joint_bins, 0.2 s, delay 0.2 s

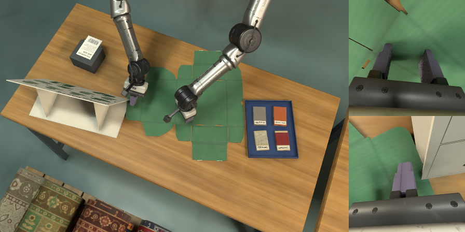R joints 63 12 -112 53 41 -36 68, 657 -111 34, 55 3 -84, 17 -98 8, 0. L joints 46 5 -53 38 39 -73 -10, 604 124 15, 0 0 -100, -59 -81 0, 50. Torso joints 498. Base. Camera 1171 370 1449, -35 -18 -92, -44 90 -1

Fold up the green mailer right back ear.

128 128 128 128 128 128 128 2 128 128 128 128 128 128 128 134 128 128 128 128
